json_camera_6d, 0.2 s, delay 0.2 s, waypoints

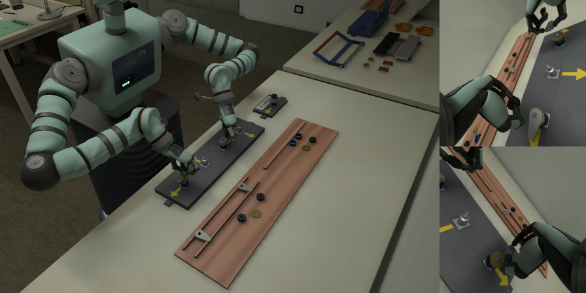R -102 81 1042, 5 76 65, 90 24 -35, 12, tips 14 22 91, 15 55 91, 6 38 53. L 30 -31 1159, 5 77 64, -39 -57 72, 10, tips 14 -24 90, 15 -54 92, 5 -38 53. Base. Camera 795, -5 -76 -65
{"right": {"position": [-0.102, 0.081, 1.042], "rotation": [0.427, -0.602, 0.675, 0.903, 0.243, -0.354], "gripper": 0.012, "thumb": [0.014, 0.022, 0.091], "index": [0.015, 0.055, 0.091], "middle": [0.006, 0.038, 0.053]}, "left": {"position": [0.030, -0.031, 1.159], "rotation": [-0.920, 0.286, -0.269, -0.389, -0.574, 0.721], "gripper": 0.010, "thumb": [0.014, -0.024, 0.090], "index": [0.015, -0.054, 0.092], "middle": [0.005, -0.038, 0.053]}, "base": [0.000, 0.000, 0.000]}

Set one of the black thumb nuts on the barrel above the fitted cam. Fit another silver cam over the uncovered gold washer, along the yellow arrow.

{"right": {"position": [-0.109, 0.080, 1.055], "rotation": [0.519, -0.573, 0.634, 0.854, 0.309, -0.419], "gripper": 0.000, "thumb": [0.014, 0.028, 0.088], "index": [0.016, 0.048, 0.088], "middle": [0.006, 0.037, 0.054]}, "left": {"position": [0.012, -0.035, 1.179], "rotation": [-0.936, 0.256, -0.240, -0.349, -0.592, 0.726], "gripper": 0.000, "thumb": [0.015, -0.027, 0.088], "index": [0.016, -0.047, 0.089], "middle": [0.005, -0.037, 0.053]}, "base": [0.001, -0.001, 0.000]}
